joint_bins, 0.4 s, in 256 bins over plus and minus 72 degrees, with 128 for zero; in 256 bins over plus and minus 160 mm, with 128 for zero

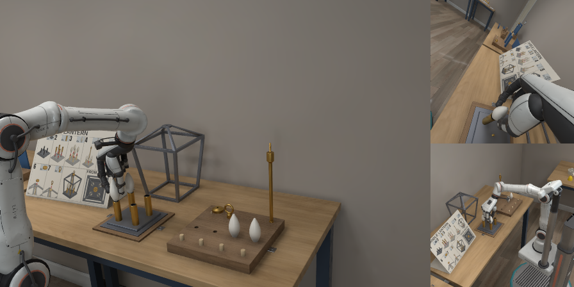R joints -9 -1 106 14 83 -112, 484 203 110, -1 -1 -100, 8 100 -1, 9, tips 9 44 177, 33 86 178, 9 64 98, -14 59 88, -31 58 80. Torso joints 377. Base. Camera -231 -965 680, 69 65 -31, 67 -74 -6

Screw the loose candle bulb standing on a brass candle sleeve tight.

128 128 128 128 128 128 0 131 122 128 123 134 130 128 128 128 128 128 128 128 128 128 128 128 128 128
